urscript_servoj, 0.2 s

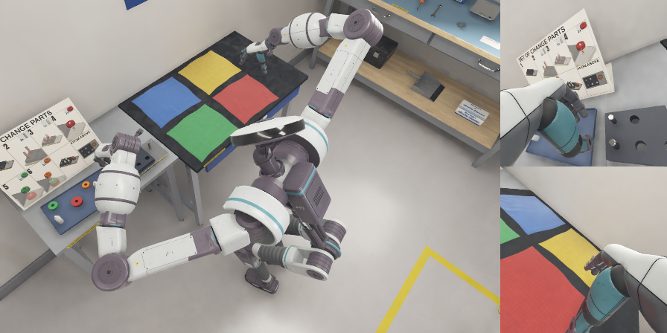R joints 47 137 -41 115 -29 19 152, 544 -630 959, 0 0 -100, 100 0 0, 119, tips 21 -14 152, 30 130 154, 6 130 155. L joints 116 53 -67 118 53 -94 69, 757 223 939, 3 2 -100, -97 -23 -3, 37, tips 21 -30 153, 30 -87 154, 6 -87 154. Torso joints 275. Base. Camera -53 646 2158, 21 -50 -84, -87 -48 7
servoj([0.8186, 2.3962, -0.7189, 2.0027, -0.5111, 0.3377, 2.6528]) # right
rq_move(0) # right
set_thumb([0.021, -0.014, 0.152]) # right
set_index([0.030, 0.130, 0.154]) # right
set_middle([0.006, 0.130, 0.155]) # right
servoj([2.0249, 0.9330, -1.1761, 2.0539, 0.9276, -1.6443, 1.2068]) # left
rq_move(176) # left
set_thumb([0.021, -0.030, 0.153]) # left
set_index([0.030, -0.087, 0.154]) # left
set_middle([0.006, -0.087, 0.154]) # left
set_torso([0.275])
set_base([0.000, 0.000, 0.0000])

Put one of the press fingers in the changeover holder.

servoj([0.8157, 2.3955, -0.7190, 2.0029, -0.5118, 0.3356, 2.6529]) # right
servoj([2.0228, 0.9731, -1.1761, 2.0040, 0.9445, -1.5817, 1.1486]) # left
set_index([0.030, -0.086, 0.154]) # left
set_middle([0.006, -0.086, 0.154]) # left
set_torso([0.276])
set_base([0.000, 0.000, 0.0001])
